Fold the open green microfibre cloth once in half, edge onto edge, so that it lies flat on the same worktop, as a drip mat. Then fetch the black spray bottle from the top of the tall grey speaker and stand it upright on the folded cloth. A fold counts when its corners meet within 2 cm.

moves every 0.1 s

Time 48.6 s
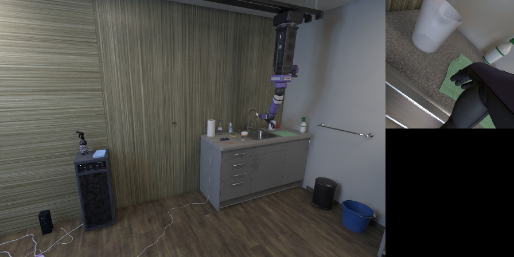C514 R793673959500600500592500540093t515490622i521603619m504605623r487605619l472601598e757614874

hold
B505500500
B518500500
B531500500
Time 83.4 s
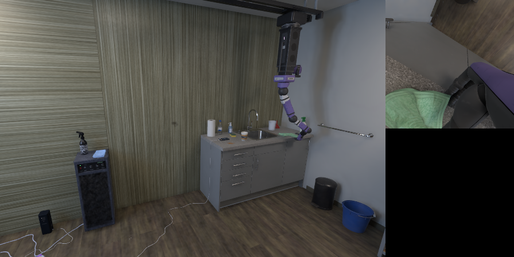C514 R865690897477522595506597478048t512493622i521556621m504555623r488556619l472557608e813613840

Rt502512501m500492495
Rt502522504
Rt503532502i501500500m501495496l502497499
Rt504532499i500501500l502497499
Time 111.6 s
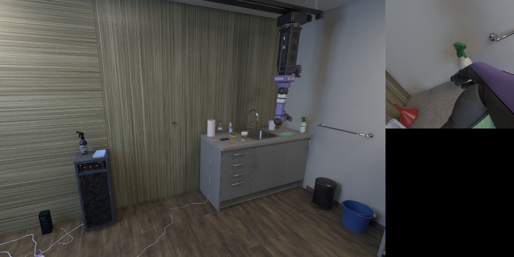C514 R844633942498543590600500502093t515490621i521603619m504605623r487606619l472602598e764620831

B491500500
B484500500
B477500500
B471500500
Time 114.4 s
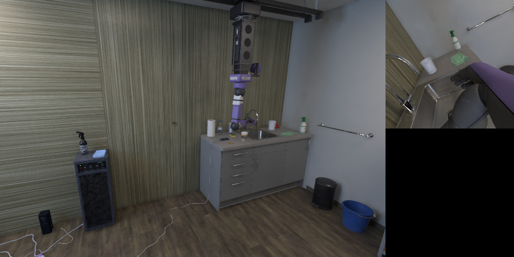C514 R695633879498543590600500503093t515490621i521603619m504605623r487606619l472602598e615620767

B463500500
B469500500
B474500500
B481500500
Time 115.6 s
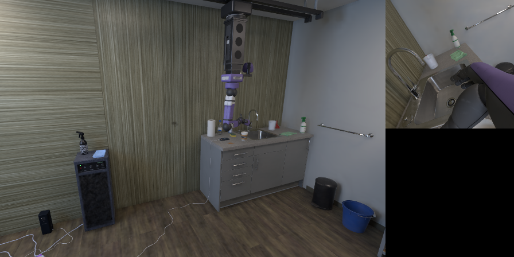C514 R672632869498543590600500503093t515490621i521603619m504605623r487606619l472602598e592620757

B458500500
B453501500
B448501500
B443500500
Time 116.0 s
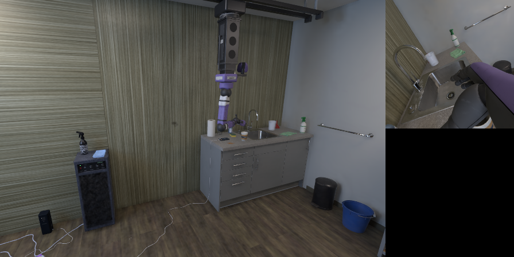C514 R654632862498543590600500503093t515490621i521603619m504605623r487606619l472602598e574620750

B438500500
B435501500
B432501500
B429501500
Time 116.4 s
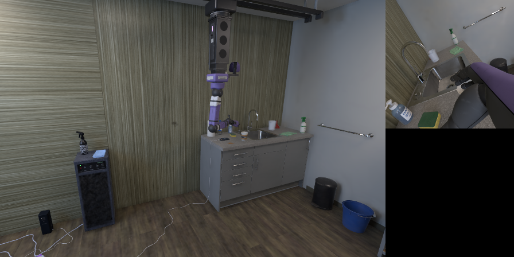C514 R630633851498543590600500503093t515490621i521603619m504605623r487606619l472602598e550620739

B426501500
B425501500
B424500500
B424500500
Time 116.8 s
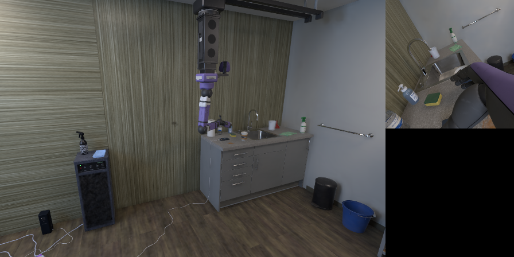C514 R601633839498543590600500503093t515490621i521603619m504605623r487606619l472602598e521620727

B424501500
B424502500
B426501500
B428500500
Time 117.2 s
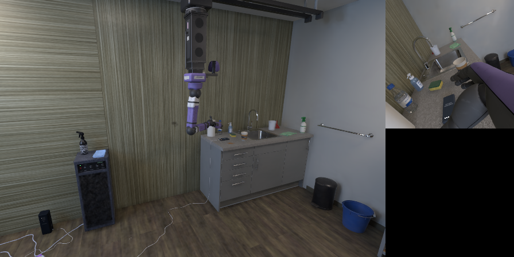C514 R572633827498543590600500503093t515490621i521603619m504605623r487606619l472602598e492620715

B431500500
B434501500
B438501500
B443501500
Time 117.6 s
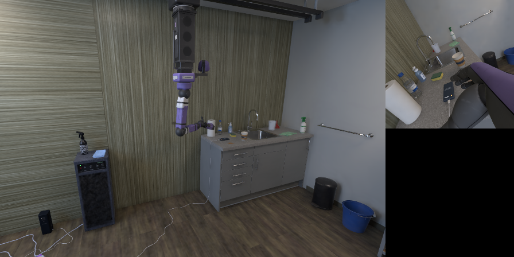C514 R546633816498543590600500503093t515490621i521603619m504605623r487606619l472602598e466620704

B447501500
B452500500
B458500500
B464501500
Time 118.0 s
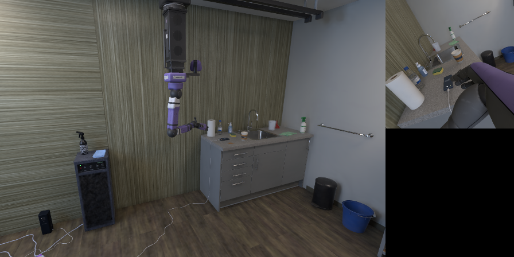C514 R528633807498543590600500502093t515490621i521603619m504605623r487606619l472602598e448620696

B470500500
B476500500
B483500500
B490500500
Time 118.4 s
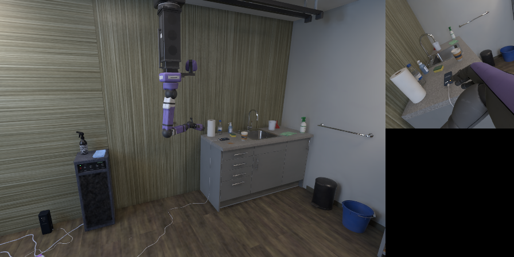C514 R518633804498543590600500503093t515490621i521603619m504605623r487606619l472602598e438620692

hold
B497500503
B492500507
B485501512
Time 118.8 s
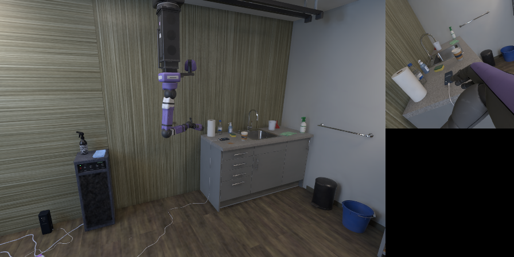C514 R515632803497543590600500503093t515490621i521603619m504605623r487606619l472602598e436620691

B480501516
B475500521
B469501526
B463502530
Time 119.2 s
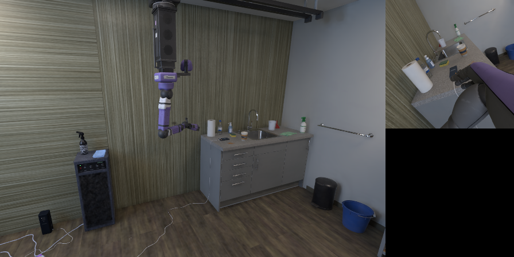C514 R500633803492543590600500509093t515490621i521603619m504605623r487606619l472602598e428620686

B458503533
B454505537
B449507540
B445508544
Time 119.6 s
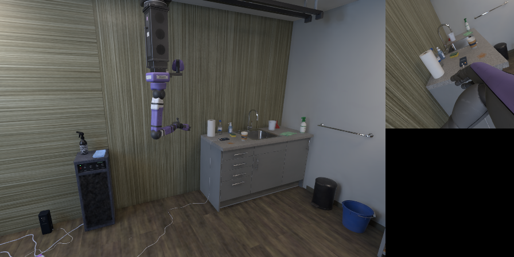C514 R471632802482543588598500519093t515490621i521603619m504605623r487606619l472602598e412620678

B441511547
B437514549
B434516551
B432519553
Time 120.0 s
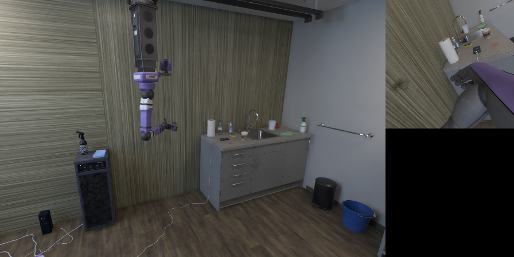C514 R431633797470543585594500533093t515490621i521603619m504605623r487606619l472602598e389620666

B431524555
B430527556
B429530557
B430533558
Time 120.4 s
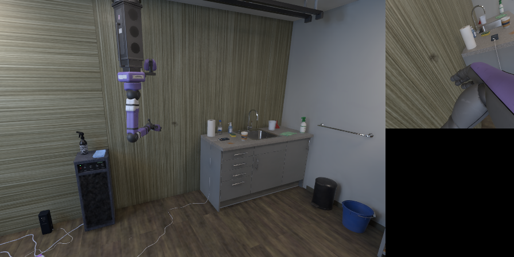C514 R384633789457544579588500548093t515490621i521603619m504605623r487606619l472602598e363620654

B432536558
B434538557
B437540556
B440542555
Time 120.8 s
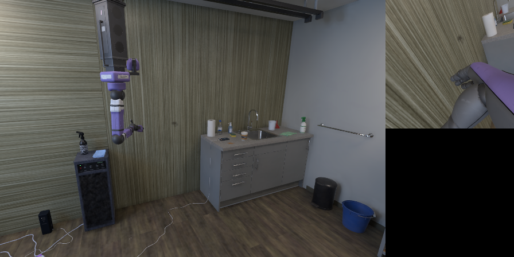C514 R334633778444543571579500562093t515490621i521603619m504605623r487606619l472602598e337620641

B444543554
B447544552
B452543550
B456542548
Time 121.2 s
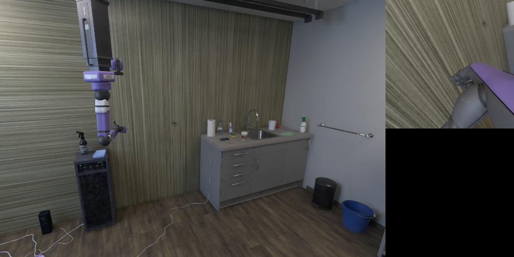C514 R289633765434543562568500573093t515490621i521603619m504605623r487606619l472602598e313620629

B461540545
B465539541
B470536538
B474533535
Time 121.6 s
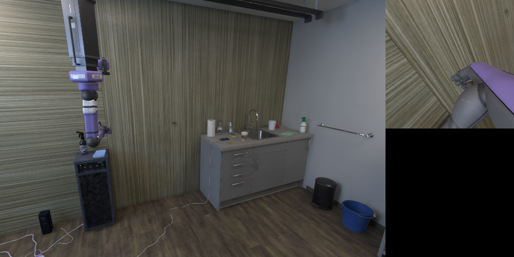C514 R254633753427543553559500581093t515490621i521603619m504605623r487606619l472602598e294620621

B478529531
B481526526
B485522522
B489518518
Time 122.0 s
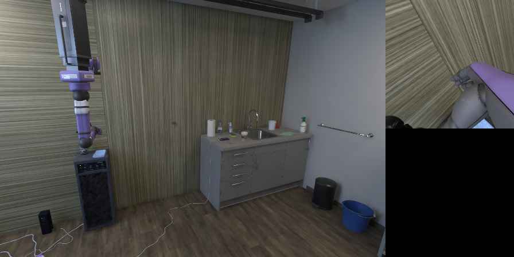C514 R232633744423543547552500585093t515490621i521603619m504605623r487606619l472602598e283620616

B492513513
B494508508
B497504504
hold
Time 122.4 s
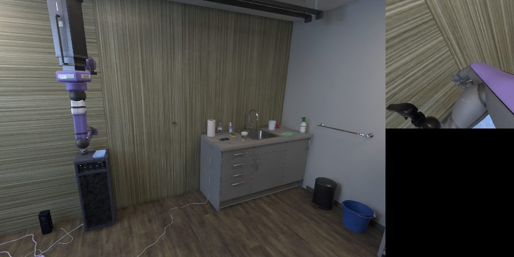C514 R225633740422543545550500587093t515490621i521603619m504605623r487606619l472602598e279620614

hold
hold
hold
R497511501
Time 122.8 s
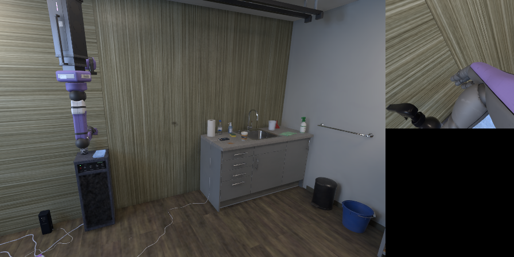C514 R225633741422543545550500587093t515490621i521603619m504605623r487606619l472602598e279620614

R493523502500501501500
R491529502
R491528502500502501500
R491528502
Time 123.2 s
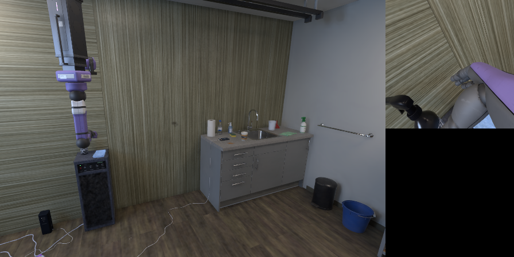C514 R222643742422542546551501586093t515490621i521603619m504605623r487606619l472602598e279621616

R490531502500502500500
R488540502500502499500
R485547503500502499500
R486542503500502499500
